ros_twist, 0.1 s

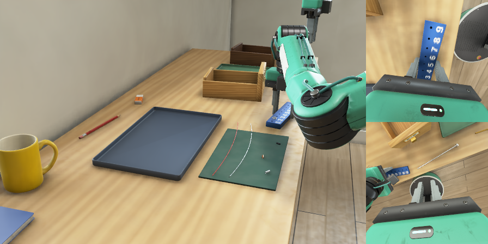R 522 -161 994, 1 1 -100, -10 -100 -1, 20. L 545 24 816, 0 0 -100, -100 10 0, 40. Camera 349 1086 1233, 40 -83 -39, -90 -43 -1

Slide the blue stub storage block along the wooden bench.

right_twist: {linear: {x: 0.000, y: 0.000, z: 0.000}, angular: {x: 0.00, y: 0.00, z: 0.00}}
right_gripper: {position: 0.020}
left_twist: {linear: {x: -0.001, y: 0.000, z: -0.010}, angular: {x: 0.00, y: 0.00, z: 0.00}}
left_gripper: {position: 0.000}
